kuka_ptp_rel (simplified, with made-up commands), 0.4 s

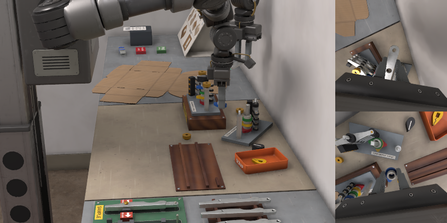R joints 104 -5 -121 88 -59 15 13, 510 -1 118, 0 0 -100, -17 -98 0, 30. L joints 111 18 -127 79 -64 25 24, 615 231 187, 0 0 -100, 81 -58 0, 23. Torso joints 749. Base. Camera 269 -1597 730, 4 93 -37, 100 -5 -2

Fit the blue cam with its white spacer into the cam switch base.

R: PTP_REL {A1 -0.10, A2 -4.04, A3 -3.41, A4 -16.24, A5 -0.60, A6 8.89, A7 -10.18}
R: GRIP(23.0)
L: PTP_REL {A1 0.03, A2 0.01, A3 0.03, A4 0.09, A5 -0.01, A6 -0.04, A7 0.07}
L: GRIP(13.1)
